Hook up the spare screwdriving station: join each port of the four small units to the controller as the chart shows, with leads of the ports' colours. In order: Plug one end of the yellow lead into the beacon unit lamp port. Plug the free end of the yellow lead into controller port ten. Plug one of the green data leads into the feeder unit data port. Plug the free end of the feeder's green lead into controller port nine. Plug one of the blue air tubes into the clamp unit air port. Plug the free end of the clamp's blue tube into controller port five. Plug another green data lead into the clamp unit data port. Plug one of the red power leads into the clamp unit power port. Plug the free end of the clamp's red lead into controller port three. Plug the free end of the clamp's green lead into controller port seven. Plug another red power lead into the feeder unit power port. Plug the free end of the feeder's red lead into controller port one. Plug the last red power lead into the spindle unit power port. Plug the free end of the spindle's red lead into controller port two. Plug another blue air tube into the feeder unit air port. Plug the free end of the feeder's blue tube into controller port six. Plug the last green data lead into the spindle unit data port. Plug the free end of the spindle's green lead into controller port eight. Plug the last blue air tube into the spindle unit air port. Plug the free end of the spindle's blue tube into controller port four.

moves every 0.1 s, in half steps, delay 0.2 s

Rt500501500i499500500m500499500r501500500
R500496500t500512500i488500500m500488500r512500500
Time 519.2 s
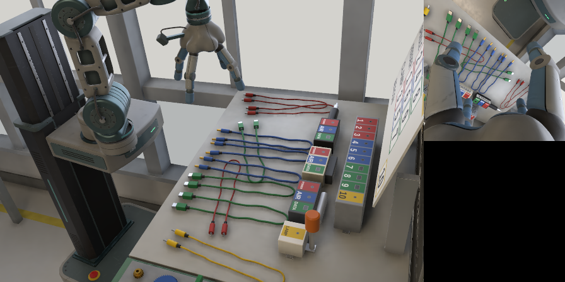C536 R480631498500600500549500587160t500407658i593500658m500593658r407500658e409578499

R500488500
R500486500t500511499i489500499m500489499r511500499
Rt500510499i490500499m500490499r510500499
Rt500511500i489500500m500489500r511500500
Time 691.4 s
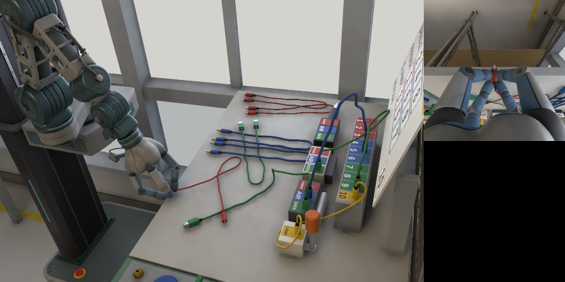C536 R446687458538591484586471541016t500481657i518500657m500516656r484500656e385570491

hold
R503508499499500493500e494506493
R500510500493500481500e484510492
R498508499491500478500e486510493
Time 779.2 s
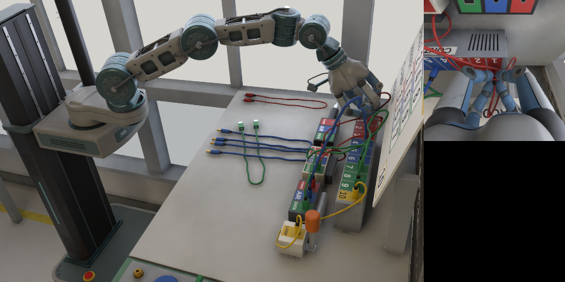C536 R584661487554581477580459544006t500485656i516500656m500510653r491500653e479608514

hold
R505516498499500497500
R505522498
R505524498499500497500
R505528498499500497500
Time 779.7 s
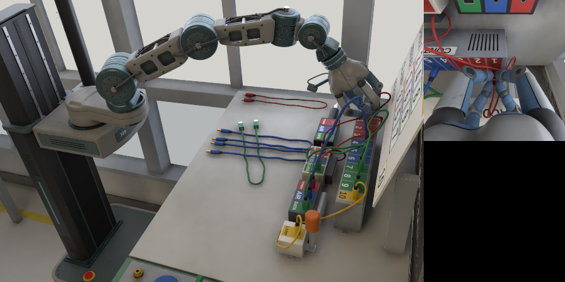C536 R584661487555580476580459544006t500485656i516500656m500510653r491500653e478608514

hold
R505518498
R503508499
R500498500
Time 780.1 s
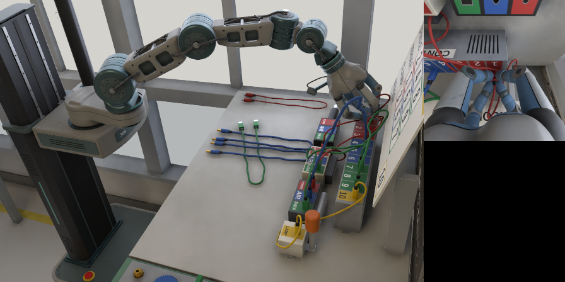C536 R584663487556579476579457544006t500485656i516500656m500510653r491500653e477607513

R500496500
hold
Rt500522486i466500476m500474481r526500480
Rt500525484i463500472m500471477r529500477
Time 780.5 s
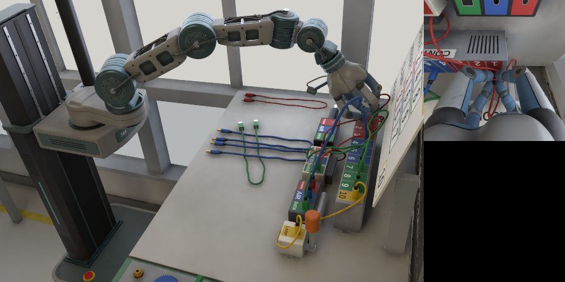C536 R584663487555580476579458544006t500485656i516500656m500510653r491500653e477607513

hold
R500500500e499506497
R500504500t500524484i464500473m500472478
R500502500t500517490i473500482m500480486r520500486
R502500501t500503497i492500495m500499498r501500498
Rt500492501i507500501m500513504r487500504
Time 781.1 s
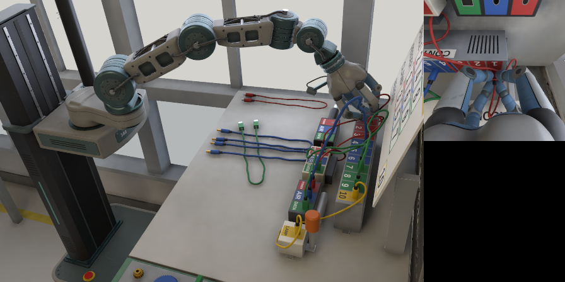C536 R584663487556579476579458544006t500485656i516500656m500510653r491500653e477607513

R500500500t500491502i509500502m500516505r484500505
Rt500491503i509500502m500516505r483500505
R498498499t500495501i506500501m500507502r492500502
R494490504t500499500i502500500r498500500
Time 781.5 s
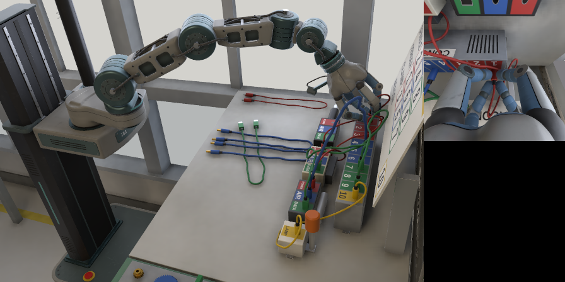C536 R584663488556579476579458544021t500479656i520500656m500518656r482500656e477607513

R486478507i501500500
R481464509t500501500m500499500
R472456513i499500500r502500500
R457456531502500505500t500504499i494500498m500493498r507500498
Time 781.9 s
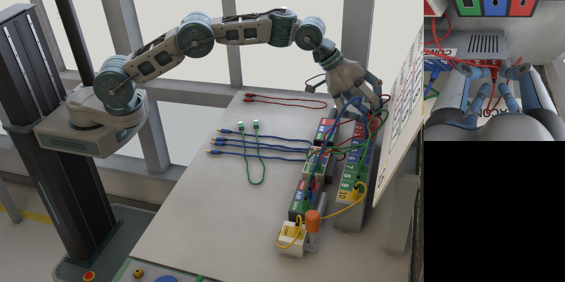C536 R583660488556579476579458544032t500474658i525500657m500526658r474500658e475605513

R439460544504500511500t500501500i499500500m500499500r501500500
R426466558505498513500
R419472564507498514500
R418480570507498514500r499500500
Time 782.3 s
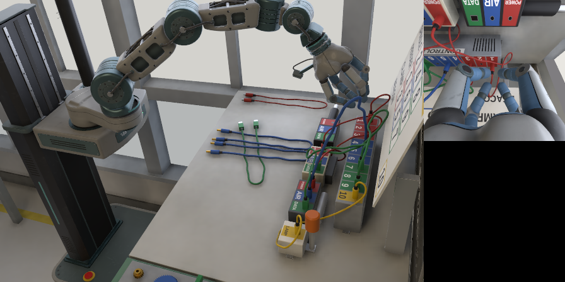C536 R574651494554581477580459544026t500477657i522500657m500522657r478500657e468595515

R419488573508498517500
R424498577509498518500e463478513
R430508582509498518500
R435520582512498517500
